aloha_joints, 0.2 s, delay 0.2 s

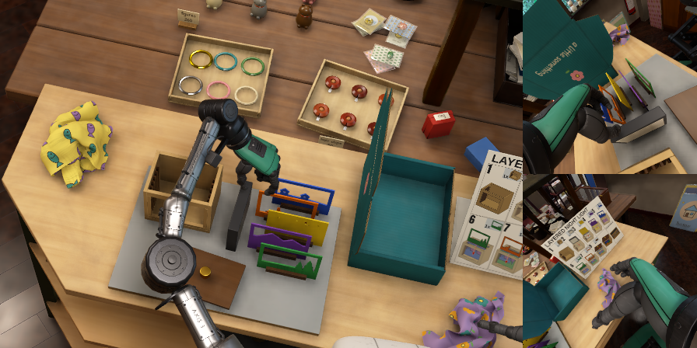R joints 10 116 66 131 -71 84 -43, 418 -142 299, 42 63 -65, 62 -73 -31, 96, tips 15 -12 123, 21 106 124, 4 106 125, -13 107 122, -28 104 102. L joints -34 119 59 59 141 -99 -76, 547 419 146, -8 -2 -100, -21 98 0, 22, tips 15 -21 124, 15 -72 125, 6 -44 75, -9 -40 66, -22 -39 59. Torso joints 105. Base. Camera -384 110 1694, 52 17 -84, 43 -90 9
[-0.585, 2.076, 1.025, 1.022, 2.464, -1.730, -1.322, 0.22, 0.015, -0.021, 0.124, 0.015, -0.072, 0.125, 0.006, -0.044, 0.075, -0.009, -0.040, 0.066, -0.022, -0.039, 0.059, 0.183, 2.016, 1.155, 2.290, -1.231, 1.468, -0.748, 1.00, 0.015, -0.012, 0.123, 0.021, 0.106, 0.124, 0.004, 0.106, 0.125, -0.013, 0.107, 0.122, -0.028, 0.104, 0.102, 0.105, 0.000, 0.000, 0.000]

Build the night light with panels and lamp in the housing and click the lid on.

[-0.515, 1.948, 1.024, 1.178, 2.393, -1.651, -1.323, 0.22, 0.015, -0.021, 0.124, 0.015, -0.072, 0.125, 0.006, -0.044, 0.075, -0.010, -0.040, 0.065, -0.022, -0.039, 0.060, 0.184, 2.018, 1.157, 2.290, -1.229, 1.469, -0.746, 1.00, 0.015, -0.012, 0.123, 0.021, 0.106, 0.124, 0.004, 0.106, 0.125, -0.013, 0.107, 0.122, -0.028, 0.104, 0.102, 0.105, 0.000, 0.000, 0.000]
